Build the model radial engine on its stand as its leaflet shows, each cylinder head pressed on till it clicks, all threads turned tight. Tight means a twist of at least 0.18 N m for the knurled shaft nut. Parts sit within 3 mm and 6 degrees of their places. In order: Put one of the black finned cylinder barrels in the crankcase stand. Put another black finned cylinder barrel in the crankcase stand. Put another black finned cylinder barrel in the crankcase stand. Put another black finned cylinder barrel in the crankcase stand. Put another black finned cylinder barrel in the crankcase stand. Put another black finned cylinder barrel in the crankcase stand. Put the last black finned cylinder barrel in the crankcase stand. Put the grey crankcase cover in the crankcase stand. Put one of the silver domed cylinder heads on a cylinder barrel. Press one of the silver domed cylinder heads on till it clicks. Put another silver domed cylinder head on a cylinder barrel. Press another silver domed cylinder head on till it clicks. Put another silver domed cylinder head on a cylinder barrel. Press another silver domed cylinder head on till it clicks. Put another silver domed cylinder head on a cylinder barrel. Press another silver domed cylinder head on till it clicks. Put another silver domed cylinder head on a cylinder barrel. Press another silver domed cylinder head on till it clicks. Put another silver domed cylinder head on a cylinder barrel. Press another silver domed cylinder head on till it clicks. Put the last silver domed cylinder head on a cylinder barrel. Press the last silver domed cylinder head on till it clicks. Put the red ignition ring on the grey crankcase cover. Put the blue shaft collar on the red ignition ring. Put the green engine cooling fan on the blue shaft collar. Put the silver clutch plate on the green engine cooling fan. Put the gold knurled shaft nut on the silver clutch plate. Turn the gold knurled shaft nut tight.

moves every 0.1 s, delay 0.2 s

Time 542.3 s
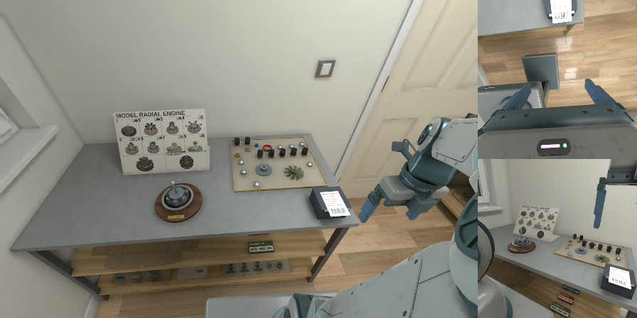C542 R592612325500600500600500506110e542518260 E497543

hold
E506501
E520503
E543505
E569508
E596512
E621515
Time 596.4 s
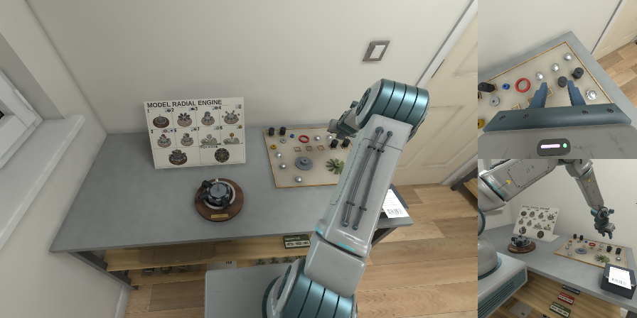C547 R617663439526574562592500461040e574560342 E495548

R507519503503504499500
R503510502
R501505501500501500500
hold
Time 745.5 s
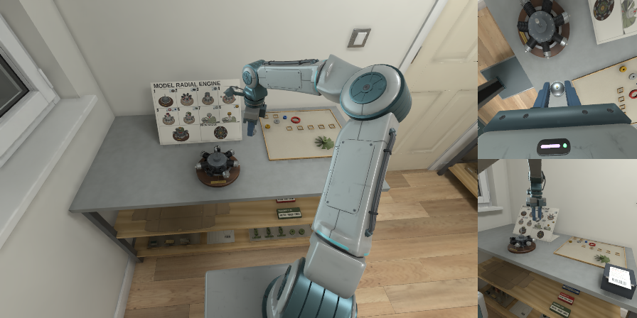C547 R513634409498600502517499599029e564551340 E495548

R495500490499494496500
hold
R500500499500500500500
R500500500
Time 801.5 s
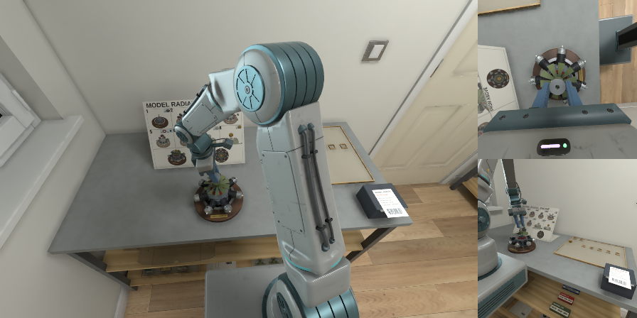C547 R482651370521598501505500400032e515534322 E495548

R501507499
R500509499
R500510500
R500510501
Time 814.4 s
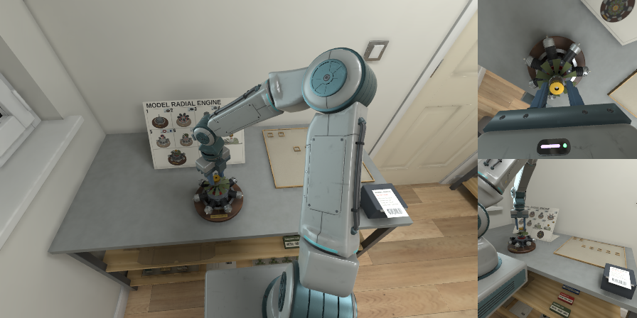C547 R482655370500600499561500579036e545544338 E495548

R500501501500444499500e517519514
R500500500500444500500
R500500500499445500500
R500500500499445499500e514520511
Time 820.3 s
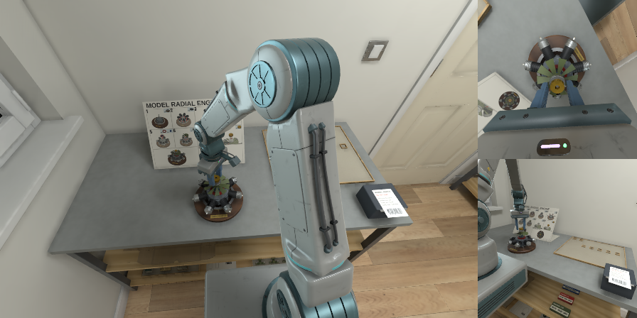C547 R481655371499600499452499412036e519532322 E495548

R502499499500464499500
R502499499500449500500
R502500500500445500500e517503510
R501500500500444500500
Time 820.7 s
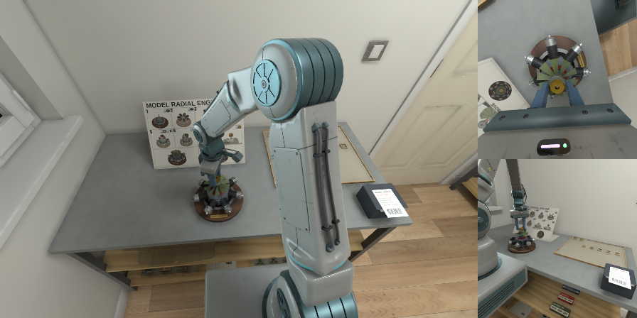C547 R482655370500600499483499402036e521533322 E495548

R500500500499444500500
R500500500499445499500
R500500500500445500500e517507511
R500500500500445500500
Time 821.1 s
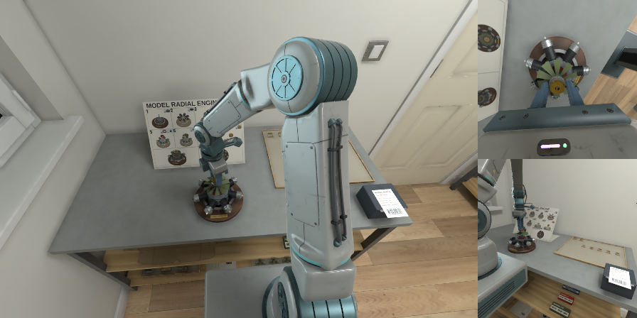C547 R482655370499600499558499419036e527534326 E495548

R501500500500444500500
R500500500500444499500e517509512
R500501500499445499500
R501501501499445500500
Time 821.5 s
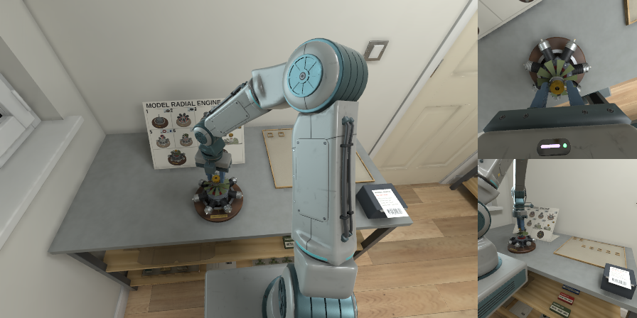C547 R482655370500600500599500485036e534537330 E495548

R500500501499445500500
R500500500500445500500e519513513
R500500500500445500500
R501501500500444499500
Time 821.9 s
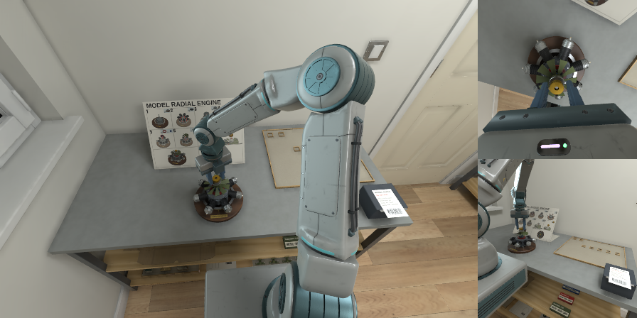C547 R482655370500600499574501567036e543542337 E495548

R500500500499444499500e517517513
R499500500499445499500
R500500501499445500500e518519513
R500500500500445500500
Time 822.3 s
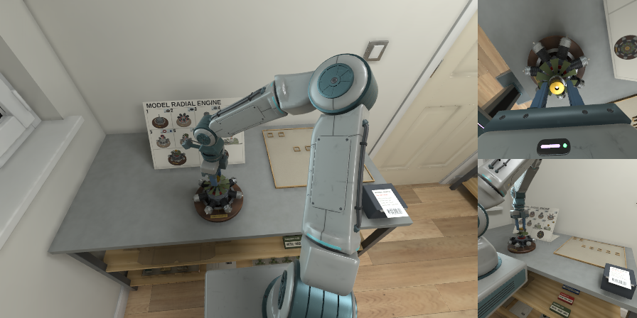C547 R482655370500600499514501599036e548547340 E495548

R500500500500445500500e516519512
R500500500500444499500
R500500500499444499500e514521511
R500500500499445500500
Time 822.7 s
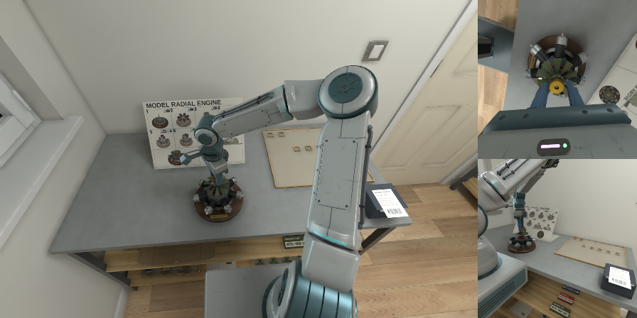C547 R482655370500600500440500580036e555554345 E495548

R500501500499445500500
R500500500500458500500e508515507
R500500500500479500500
hold
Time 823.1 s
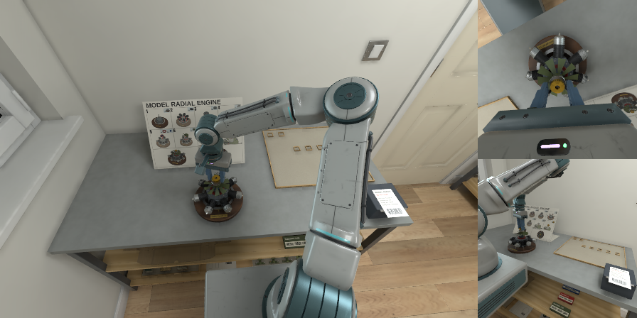C547 R482655370499600499401500514036e560562349 E495548

R500500500500500500483
hold
hold
hold
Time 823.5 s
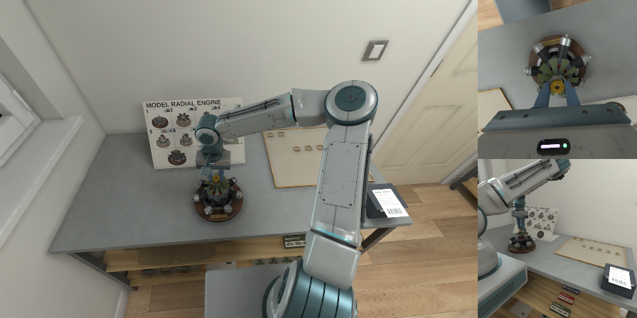C547 R482655370499600499400499505027e561565350 E495548

hold
R501500500501514500500
R501500500501535500490
R500500500500550500500e490483492
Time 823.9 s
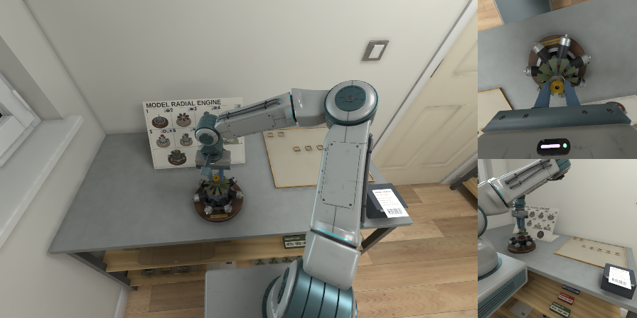C547 R482655370499600499401499511026e561564350 E495548

R500500500500556500500
R500500500501556500500e487481491
R500500500501556500500
R499500500501555501500
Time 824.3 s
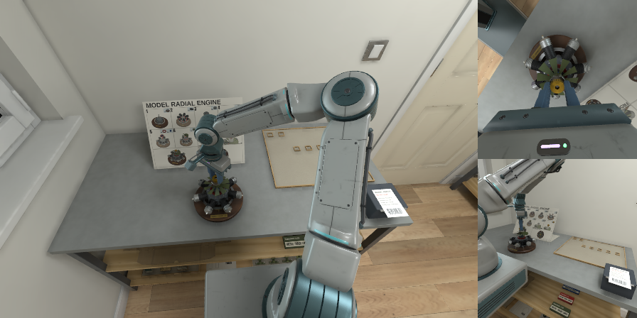C547 R482655370500600499428500569026e557558347 E495548

R499500500501556501500e485482488
R499500501501556501500
R499500501501556500500
R499500501501555500500
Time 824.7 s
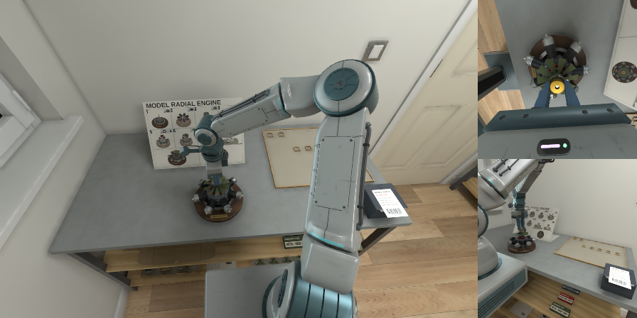C547 R482655370500600499498501600026e552551343 E495548

R499500502501555500500e483485488
R499500502501556500500
R499500502502556500500
R499500502502556500500e482488487
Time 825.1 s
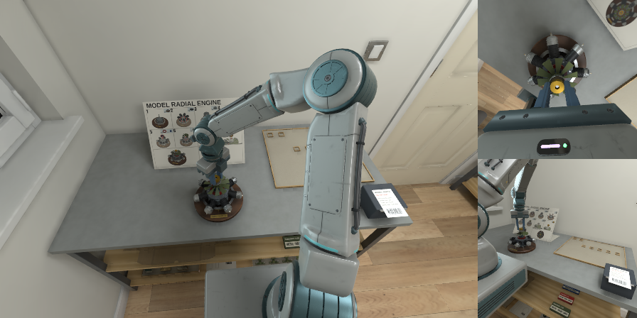C547 R482655370500600498577501564026e543543337 E495548

R500500502501555500500
R500500502501555500500
R500500502501556500500
R500500502501556500500
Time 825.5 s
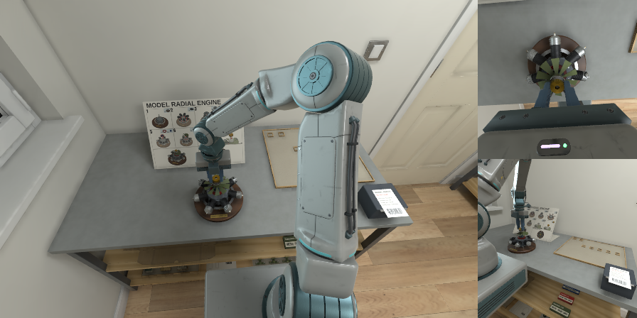C547 R482655370499600498600501501026e538539333 E495548

R501500502501556500500e484493490
R501499502501556500500
R502499502501556500500
R502499501501555499500
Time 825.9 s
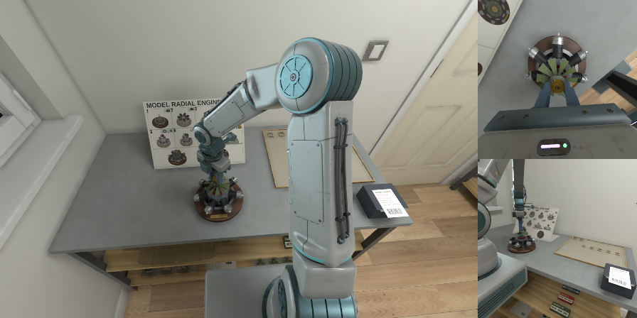C547 R481655370499600498563499422026e529535327 E495548

R502499501501555499500
R502499500501556500500e486496491
R502499500500556500500
R501499500500542500500
